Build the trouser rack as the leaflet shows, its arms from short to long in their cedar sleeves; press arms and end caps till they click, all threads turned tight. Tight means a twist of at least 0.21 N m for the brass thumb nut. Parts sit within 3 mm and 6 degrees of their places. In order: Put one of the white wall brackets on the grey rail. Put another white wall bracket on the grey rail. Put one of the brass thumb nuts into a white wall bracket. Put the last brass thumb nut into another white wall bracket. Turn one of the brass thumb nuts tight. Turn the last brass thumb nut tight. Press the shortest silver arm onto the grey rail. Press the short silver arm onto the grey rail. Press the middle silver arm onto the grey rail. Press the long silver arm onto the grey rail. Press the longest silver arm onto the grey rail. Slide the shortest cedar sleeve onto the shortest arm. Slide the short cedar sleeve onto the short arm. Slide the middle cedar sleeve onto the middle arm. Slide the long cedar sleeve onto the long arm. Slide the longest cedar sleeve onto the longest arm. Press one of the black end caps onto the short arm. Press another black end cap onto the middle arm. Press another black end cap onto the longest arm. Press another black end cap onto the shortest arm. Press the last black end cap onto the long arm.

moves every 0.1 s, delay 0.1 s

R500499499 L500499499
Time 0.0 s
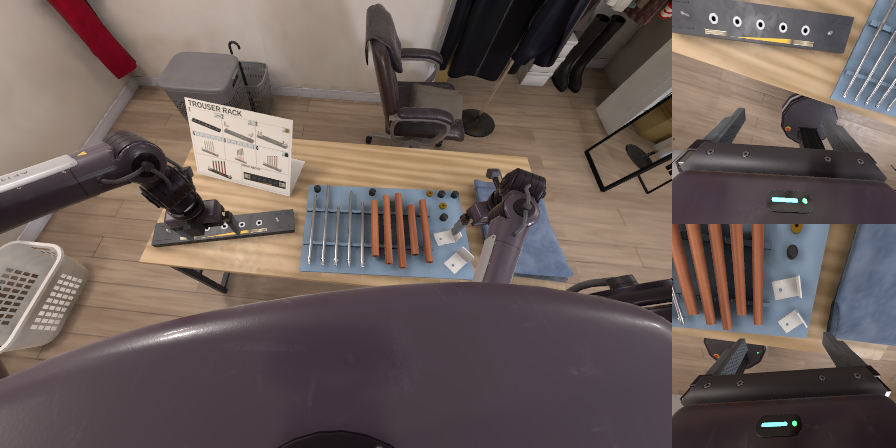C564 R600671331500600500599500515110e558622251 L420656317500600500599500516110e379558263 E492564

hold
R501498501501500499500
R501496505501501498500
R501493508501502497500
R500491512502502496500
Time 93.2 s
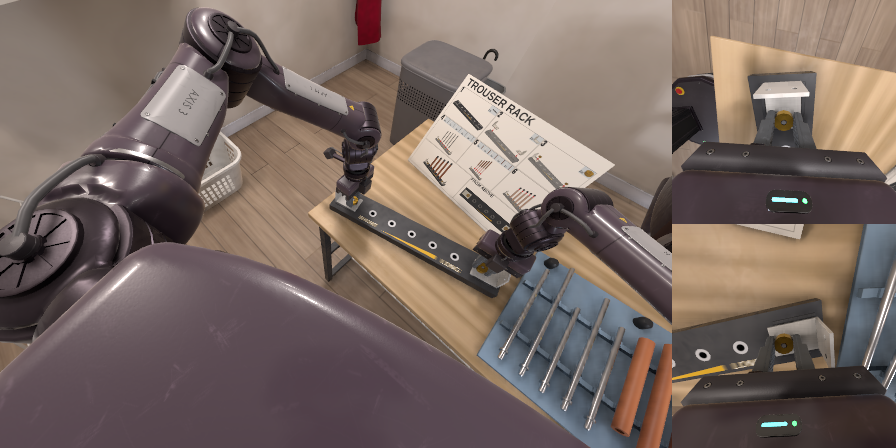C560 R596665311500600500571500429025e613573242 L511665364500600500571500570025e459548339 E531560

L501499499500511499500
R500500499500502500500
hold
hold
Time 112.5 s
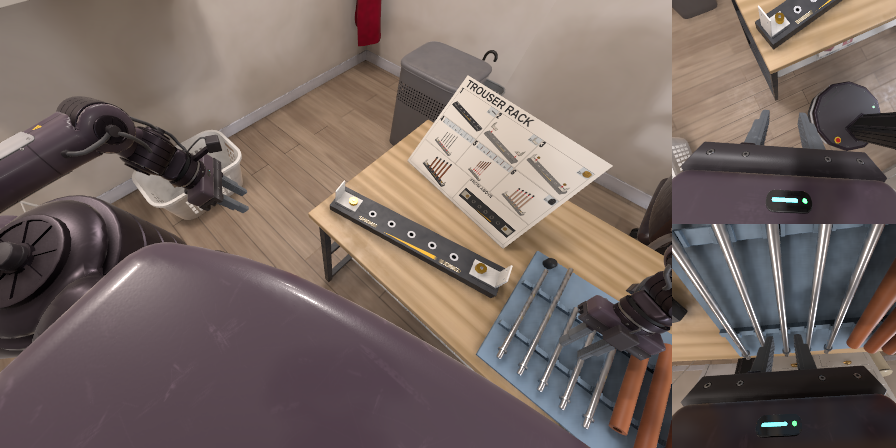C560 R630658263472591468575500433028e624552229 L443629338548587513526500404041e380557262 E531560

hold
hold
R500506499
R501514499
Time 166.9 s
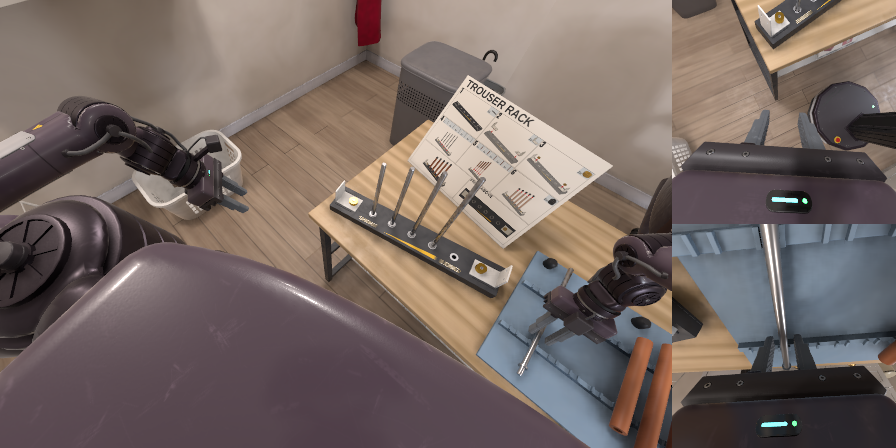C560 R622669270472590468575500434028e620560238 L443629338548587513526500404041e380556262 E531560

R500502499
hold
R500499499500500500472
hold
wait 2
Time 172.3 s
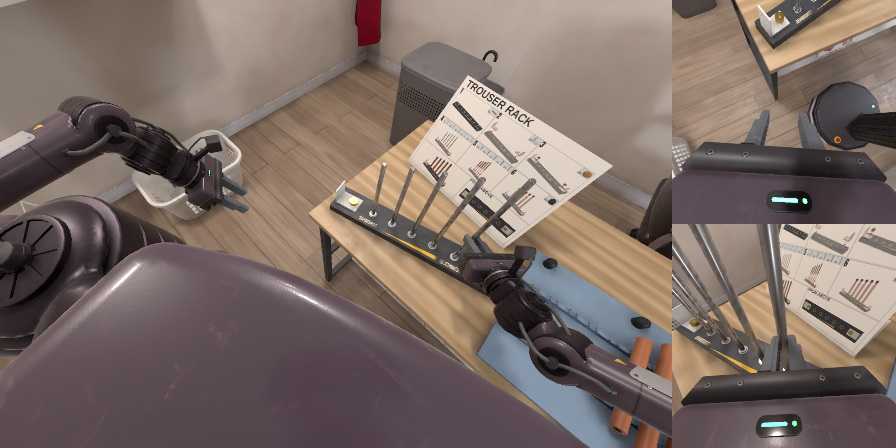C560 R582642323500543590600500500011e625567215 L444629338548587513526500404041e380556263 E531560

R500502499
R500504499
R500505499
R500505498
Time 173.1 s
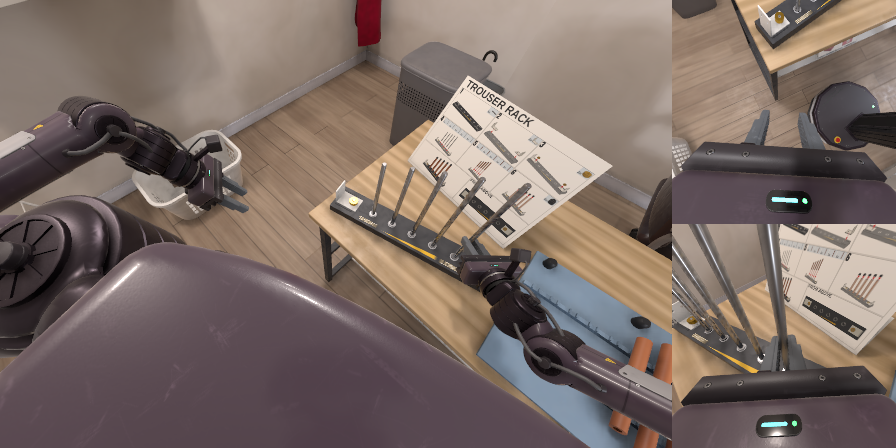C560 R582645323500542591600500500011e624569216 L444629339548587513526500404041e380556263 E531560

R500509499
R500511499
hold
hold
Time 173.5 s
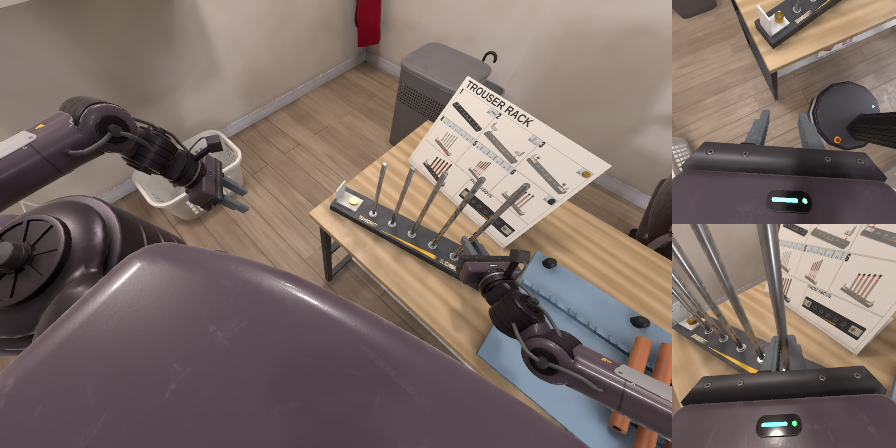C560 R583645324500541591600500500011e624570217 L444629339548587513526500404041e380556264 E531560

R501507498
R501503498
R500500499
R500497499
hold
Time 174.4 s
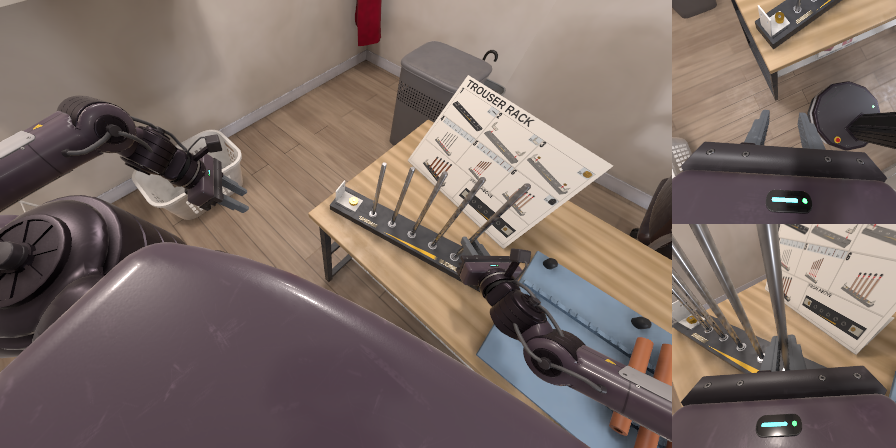C560 R582645323500543590600500500011e624569215 L443629338548587513526499404041e380556262 E531560

R500499499500500500517e500498505
hold
hold
hold
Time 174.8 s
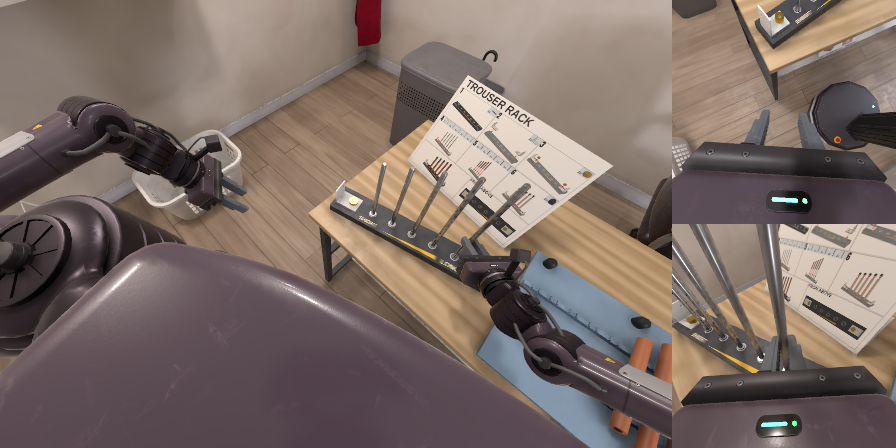C560 R582645323500543590600500500011e624568216 L443629338548587513526500404041e380556262 E531560

hold
R500502497
hold
hold
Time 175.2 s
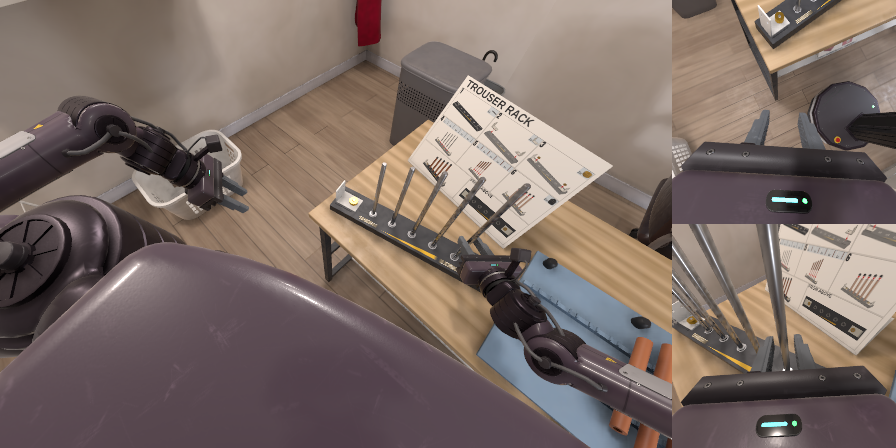C560 R582645323500543590600500500028e624568216 L444629338548587513526500404041e380556263 E531560

hold
R500497493
R500494486e501500485
R501491479500501500500e501499476
R502489475499501500508e501495474
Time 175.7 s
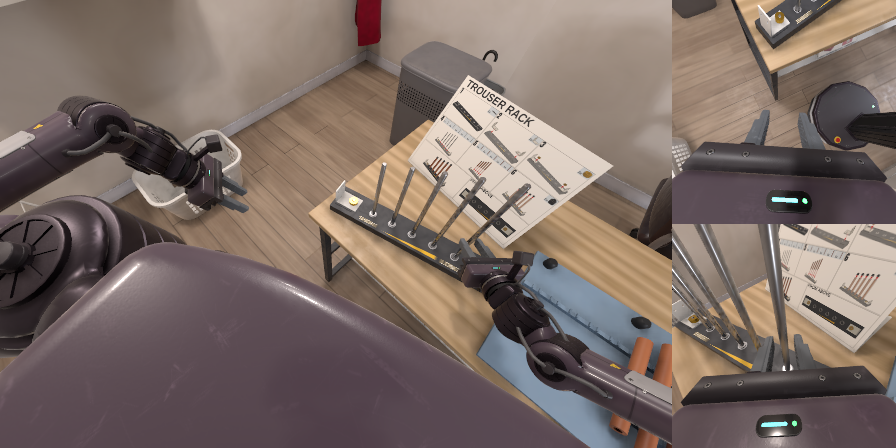C560 R582644320500543590600500500028e625568213 L444629338548587513526499403041e380556262 E531560

R512492474496503500500
R524497474493505500500
R538500471491506500500
R549502468490507501500
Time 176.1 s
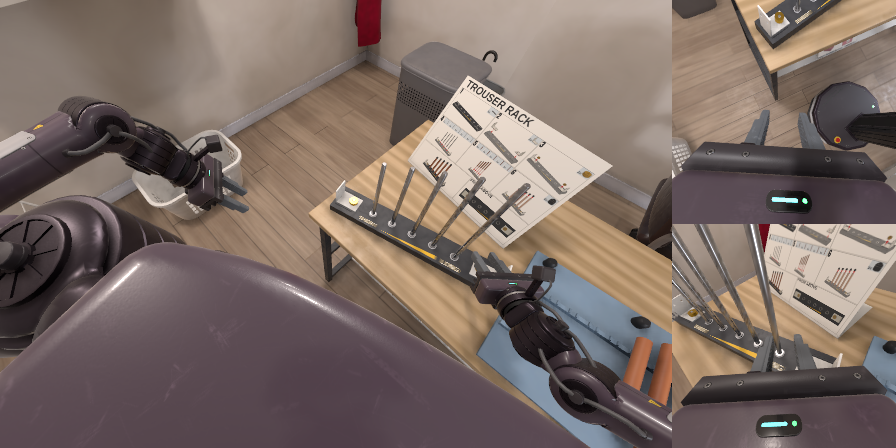C560 R588641310504548587600500496034e625563200 L444629338548587513526500403041e380556263 E531560

R555504467490508502500
R557506468489508502500
R558507469488508502500
R558507471488508503500
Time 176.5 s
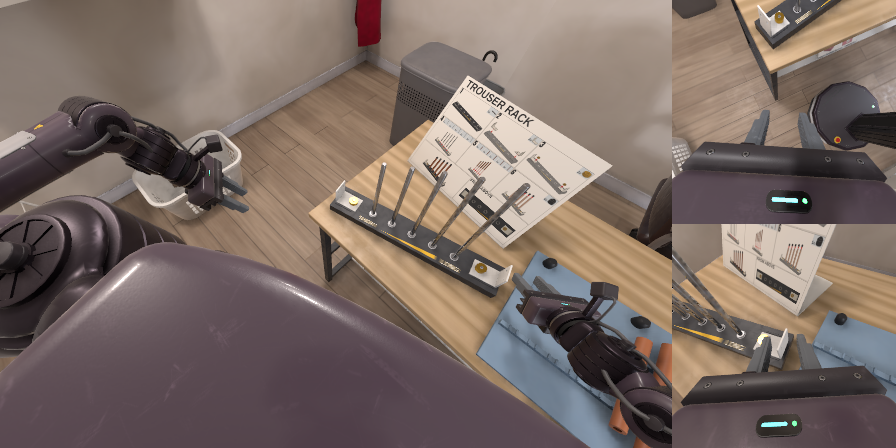C560 R614643295514563576598500483036e622554181 L444629339548587513526500403041e380556263 E531560

R559508471488509503500
R558507470487510503500
R557507468486511505500
R555507466485511506500
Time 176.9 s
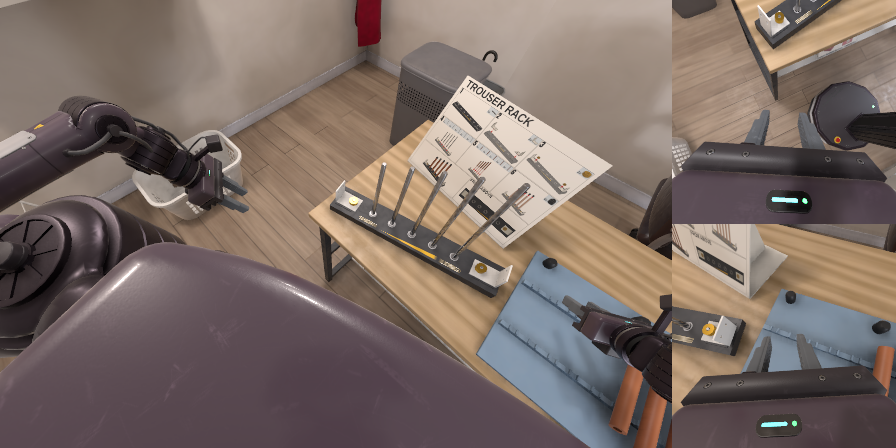C560 R637646284519576562596500471036e620552177 L444629339548587513526500404041e380556263 E531560

R552508461484511506500
R549507457484512507500
R545505453485512508500
R540504449485511509500e506498513
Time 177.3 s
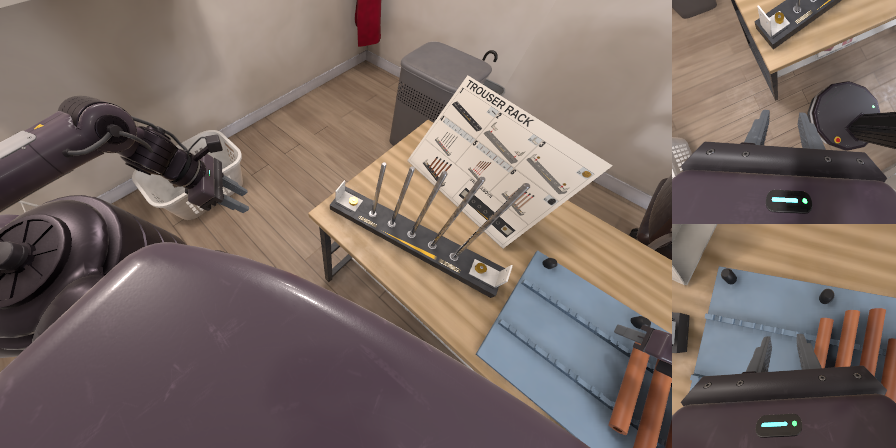C560 R661650267520590540589500454036e621551179 L443629339548587513526500404041e380556263 E531560

R535504446486510509500e507497513
R532504444487510508500e505499514
R529505445489509507500e505501514
R524506448490507507500
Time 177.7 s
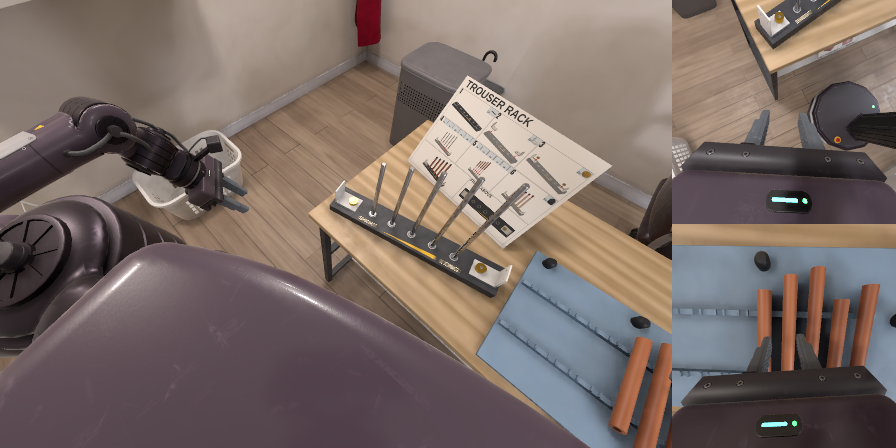C560 R680652241511598515579500439036e623551186 L443629339548587513526500404041e380556263 E531560

R519507457491505507500
R514509467493503506500
R508509479495501504500
R503508489496500502500
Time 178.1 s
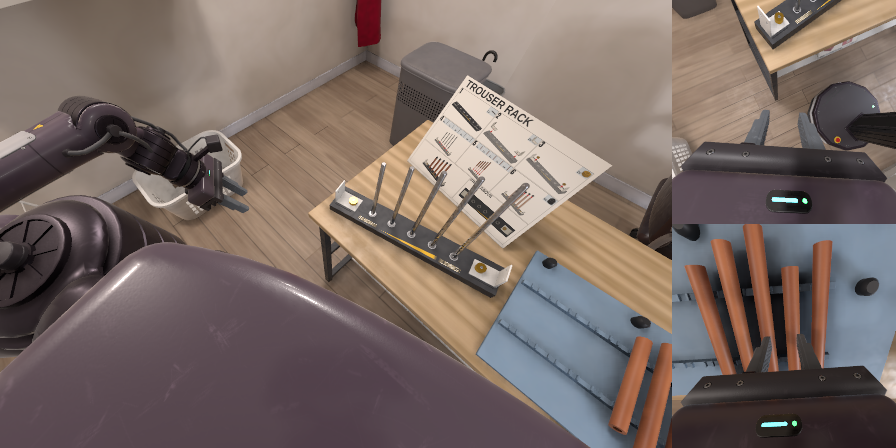C560 R687655226503600504575501434036e625553193 L443629339548587513526500404041e379556263 E531560

R500504496497500501500
hold
R499499499
hold
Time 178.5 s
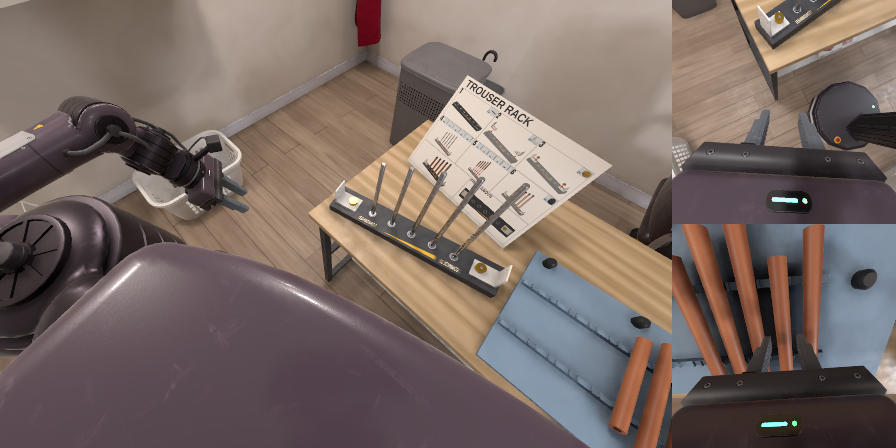C560 R688657223500600500575500434036e626555198 L443629338548587513526500404041e379556263 E531560

hold
hold
R499499500
R498499501
hold
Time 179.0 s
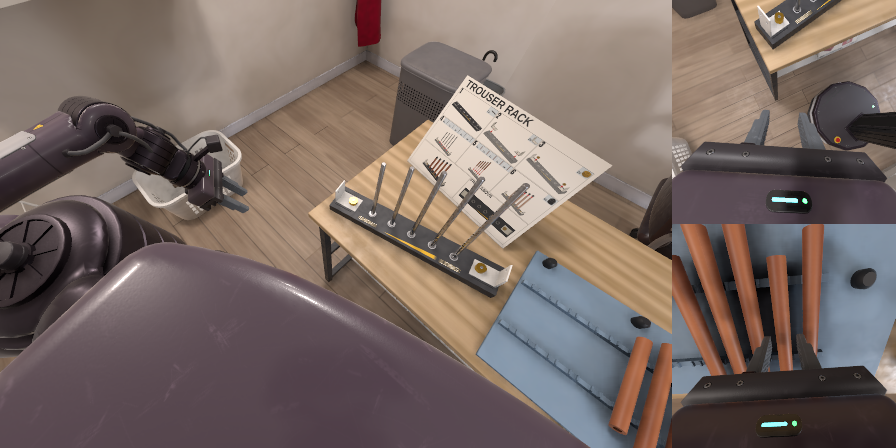C560 R688658223500600500575500434036e626555198 L443629339548587513526500404041e379556263 E531560

hold
hold
R499505498501501500500
R499513497
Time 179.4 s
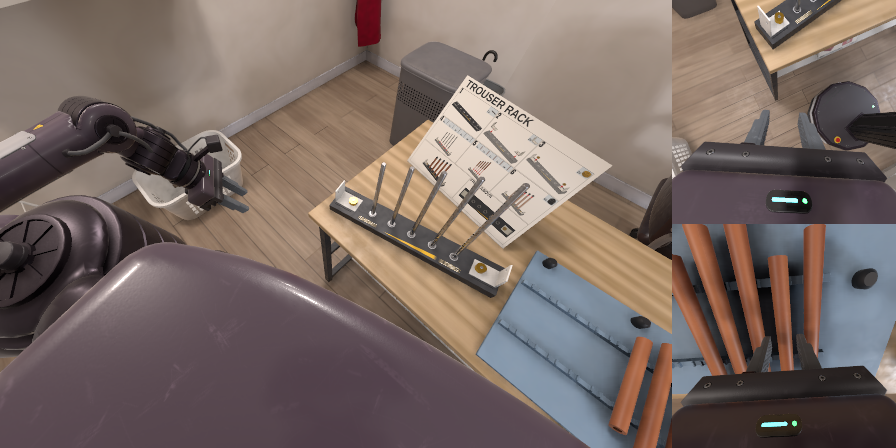C560 R688658223500600500575500433036e626555198 L443629339548587513526500404041e380556263 E531560

R499521498
R499525500
R499521500
R499513500
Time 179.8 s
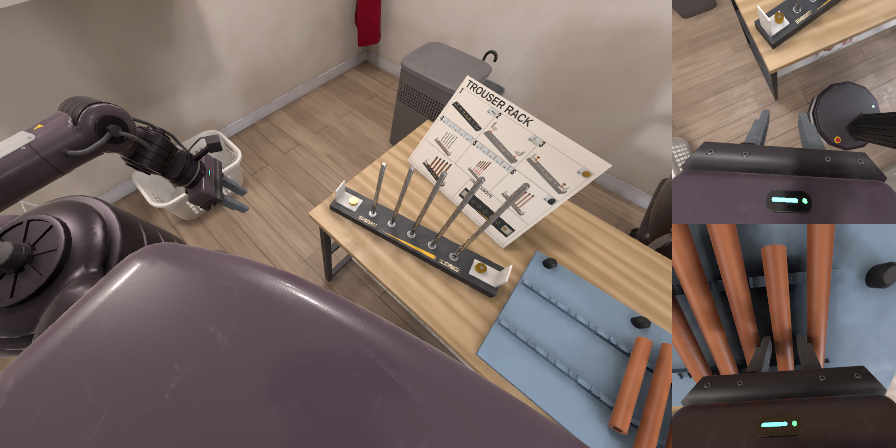C560 R688668222500600500574500433036e626560202 L443629339548587513526500404041e379556263 E531560

R499505499
hold
hold
R499499500500500500464
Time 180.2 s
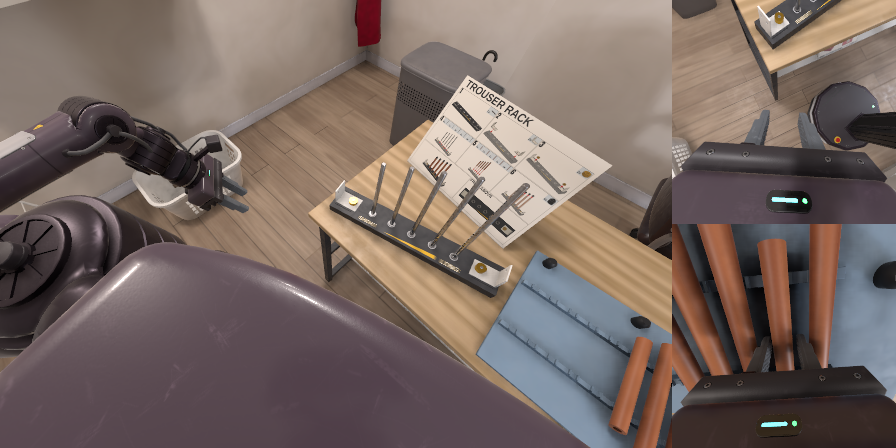C560 R688670222500600501574500433036e626562203 L443629338548587513526500404041e379556263 E531560

hold
hold
hold
hold
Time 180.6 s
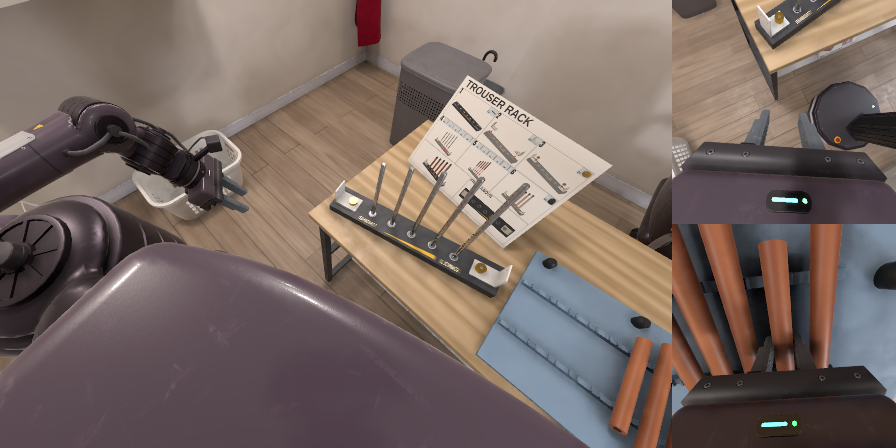C560 R688670223500600500574500433025e625562203 L443629338548587513526500404041e379556263 E531560

hold
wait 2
R499492499
R499484499
R499474501501500499500
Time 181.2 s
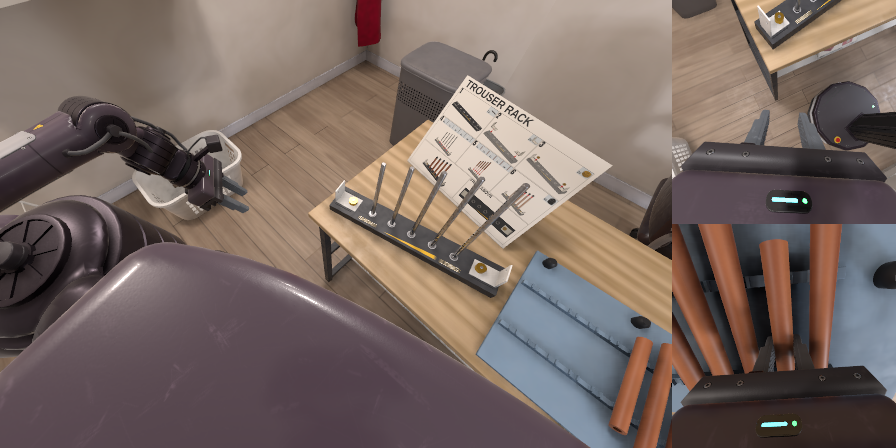C560 R688668222500600500574500433025e626560201 L443629338548587513526500404041e379556263 E531560

R498468502502500498500
R496465505504500496500
R492464510506499494500
R488463515508497494500
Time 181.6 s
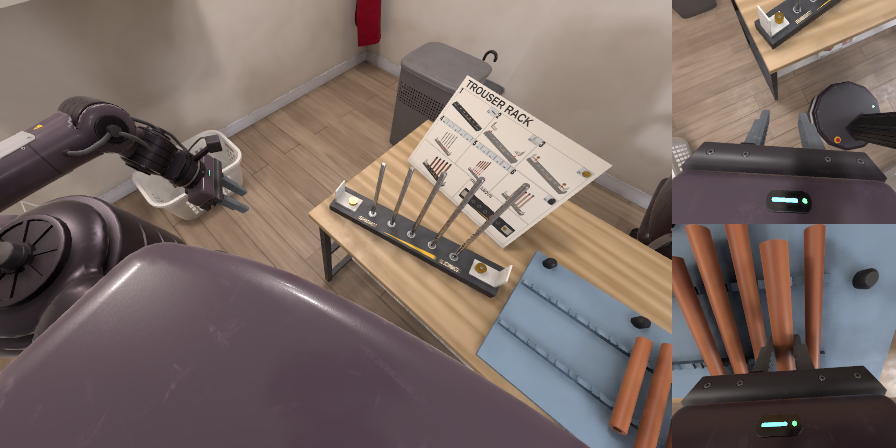C560 R687656224504600504574500433025e625553192 L443629338548587513526500404041e379556263 E531560

R484462520508495494500
R481460525509493493500
R477458529510491493500
R473457533510490493500
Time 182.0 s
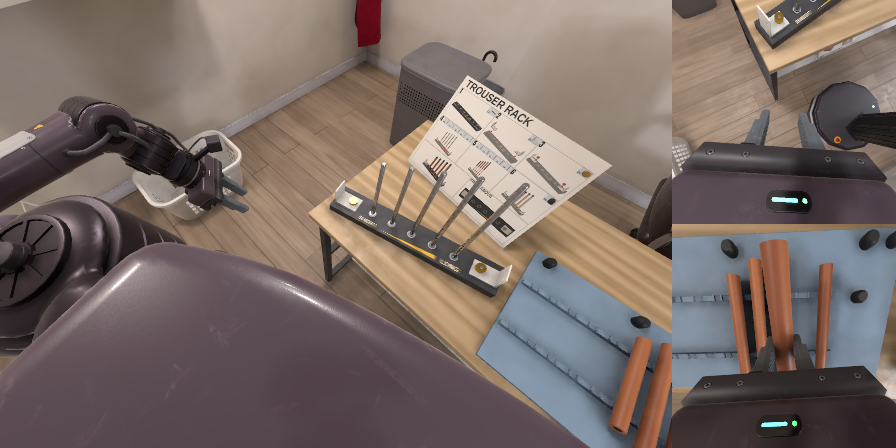C560 R681640232513598517579500439025e619549174 L443629339548587513526500403041e379556263 E531560

R471456536511490492500e484504478
R469456538512490493500e485507481
R467458539513489494500e488506485
R466459540513489494500e491503489
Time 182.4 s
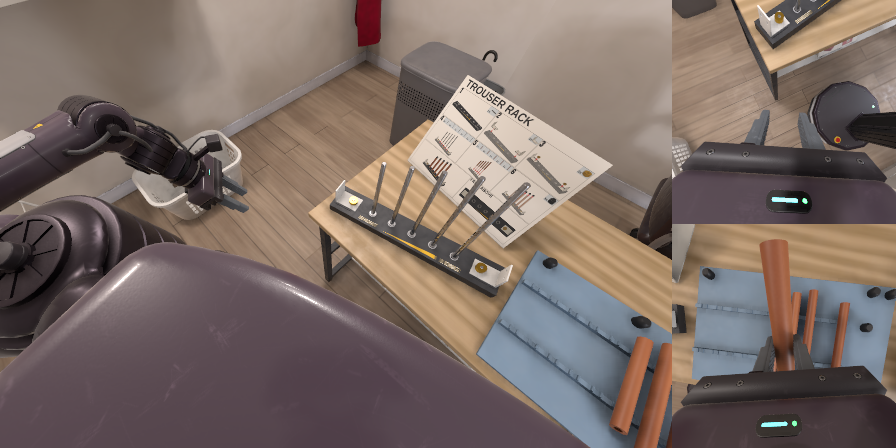C560 R669620248520591535587499451025e612550164 L444629339548587513526500403041e380556263 E531560

R464460540513489494500e493503492
R463461541514489495500e495505495
R463461542514489496500
R462463541514489496500
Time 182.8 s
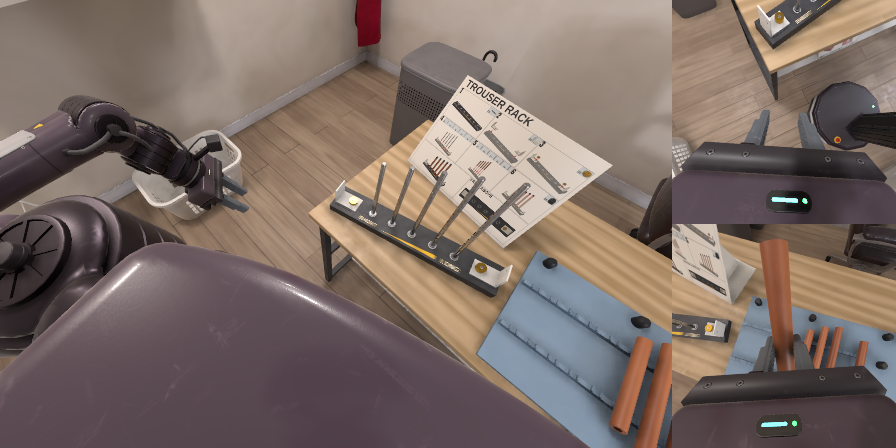C560 R651600268520579558595500468025e609553160 L444629339548587513526500404041e380556263 E531560

R460464541514489496500
R459465541514490497500
R458466541514491497500
R457468541515491498500
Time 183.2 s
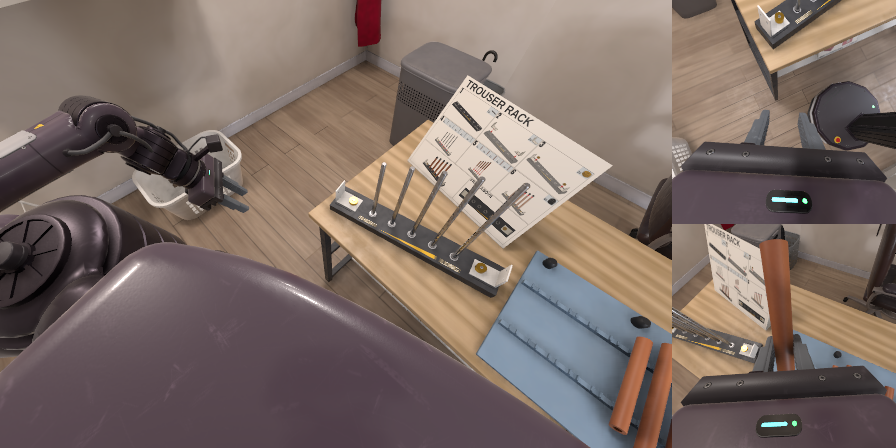C560 R633585286513564576599500483025e611552162 L444629339548587513526500404041e380556263 E531560

R456470540515491499500
R455472539515492499500
R454473539515493499500
R452475539514494499500
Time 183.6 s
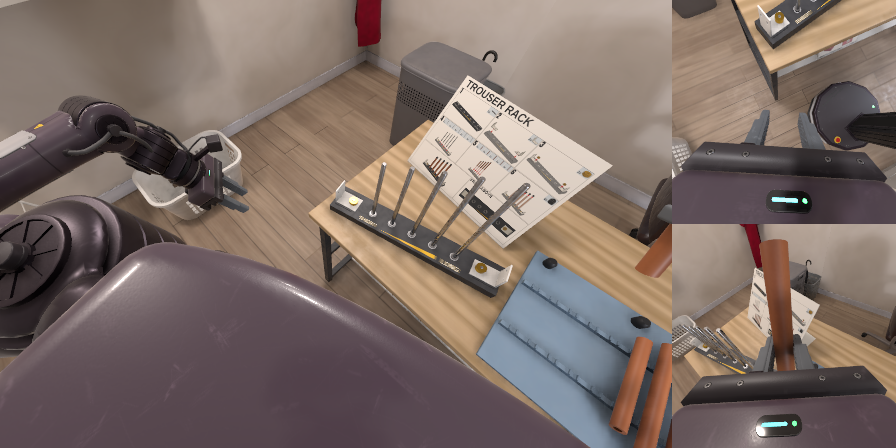C560 R616573302505548588600500495025e614550167 L444629339548587513526500404041e380556263 E531560

R451477539514494499500
R451480538514495500500e518490540
R450483537514495501500e517487546
R450485536513496500500
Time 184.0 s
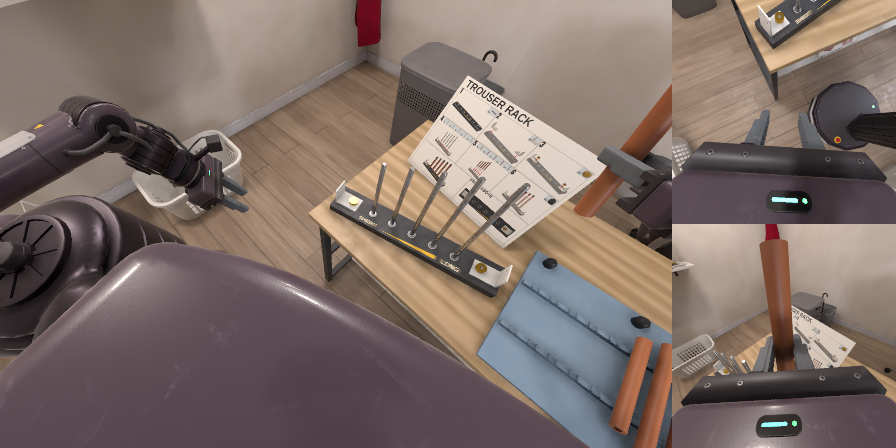C560 R594564319497529596600500503025e622546181 L444629339548587513526500404041e380556263 E531560

R450488535512498500500
R451492533511498501500
R452495531511499500500e502503566
R454499529510500500500e497504567
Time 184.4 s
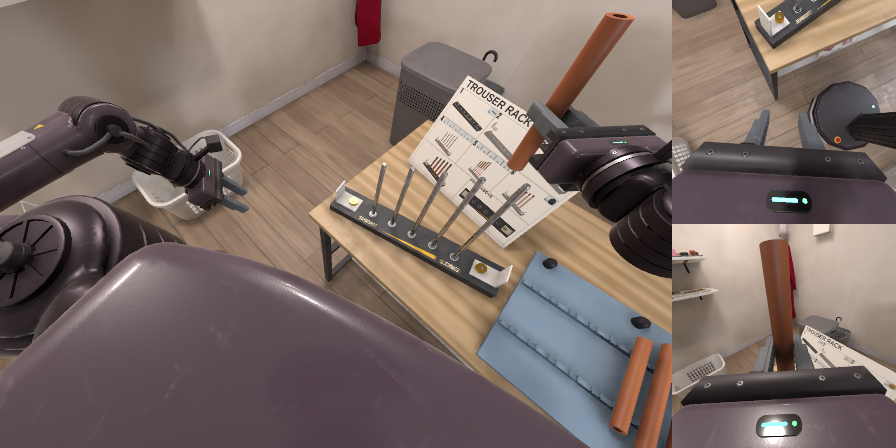C560 R568558336492509599600500508025e627543213 L444629338548587513526500404041e380557263 E531560

R455503527507500500500e489506566
R456507525504501500500e484510563
R457512523502503500500e477509562
R459518522501504500500e471508560
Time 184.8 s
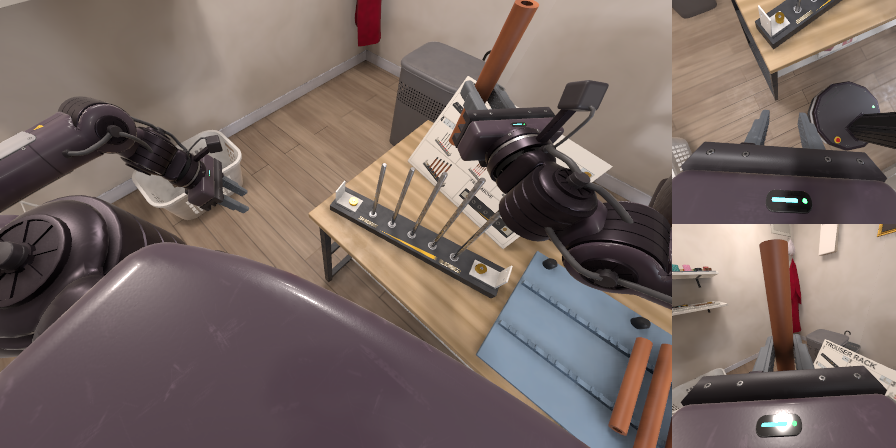C560 R548560348493500600600500507025e619546241 L444629338548587513526500404041e380556262 E531560

R461523520500504500500e467508555
R465530517500504500500e463508550
R470536514500503500500e462508542
R480536509e469508530
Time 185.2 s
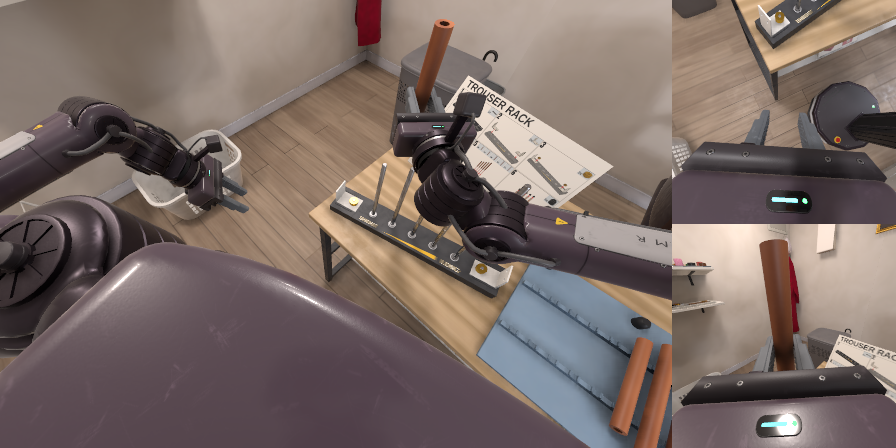C560 R531572357499500600600500501025e604549263 L444629338548587513526499404041e380557262 E531560

R489532503500501500500e477509519
R496523499
R499514498
R500506499
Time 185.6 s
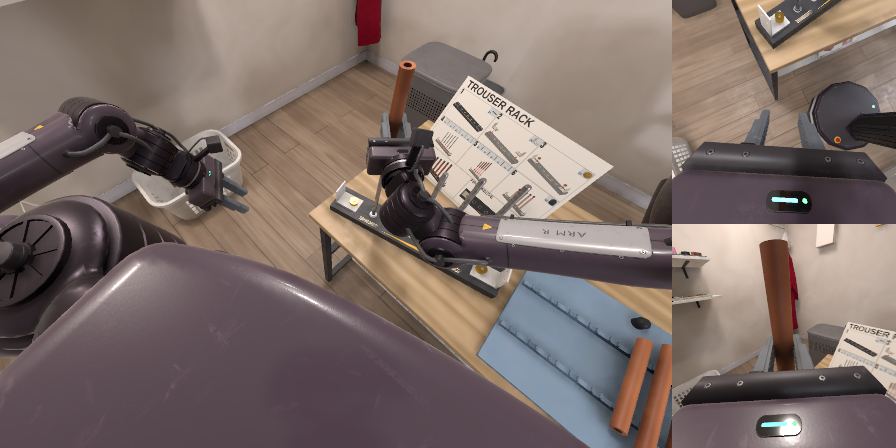C560 R527584359500500600600500500025e597552268 L444629338548587513526500404041e380556262 E531560

hold
hold
hold
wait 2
R501499497
